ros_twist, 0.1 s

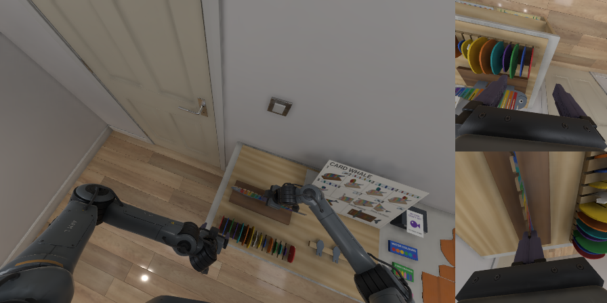R 373 -160 145, 6 25 -97, -97 24 0, 4. L 196 56 200, 33 -8 -94, 24 97 0, 94. Base. Camera 218 8 1041, 39 5 -92, 13 -99 0

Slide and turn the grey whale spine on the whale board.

right_twist: {linear: {x: 0.000, y: 0.000, z: 0.000}, angular: {x: 0.00, y: 0.00, z: 0.00}}
right_gripper: {position: 0.020}
left_twist: {linear: {x: 0.000, y: 0.000, z: 0.000}, angular: {x: 0.00, y: 0.00, z: 0.00}}
left_gripper: {position: 0.094}
cmd_vel: {linear: {x: 0.000, y: 0.000}, angular: {z: 0.00}}
